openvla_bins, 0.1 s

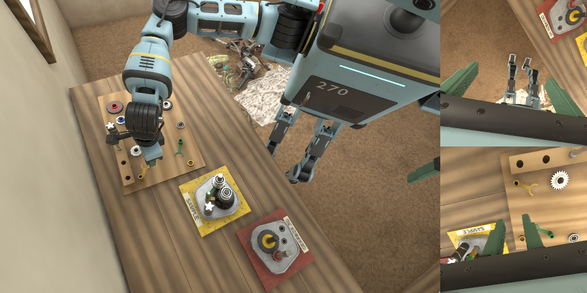R -219 37 739, -17 51 85, -47 -80 38, 29. L 475 88 506, -9 47 88, -94 -34 9, 110. Base. Camera 1624, 9 -47 -88

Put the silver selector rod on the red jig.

112 119 132 130 131 126 67 128 128 128 128 128 128 255 128 128 128
